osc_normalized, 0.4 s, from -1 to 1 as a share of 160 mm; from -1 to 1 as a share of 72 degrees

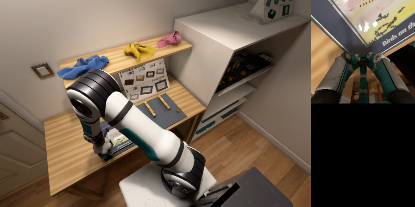R 438 243 46, 0 0 -100, -100 5 0, 18, tips 0 -18 147, 16 -5 147, 10 13 148, -9 14 147, -17 -5 148. Base. Head -32 50. Camera 7 148 911, 54 -34 -77, -53 -85 0

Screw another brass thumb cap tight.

[-0.001, -0.001, -0.005, -0.001, 0.001, -0.635, 1.00, 0.000, 0.122, -0.075, -0.141, 0.051, -0.113, -0.088, -0.119, -0.108, 0.093, -0.136, -0.110, 0.155, 0.044, -0.114, 0.000, 0.000, 0.000, 0.000, 0.000]
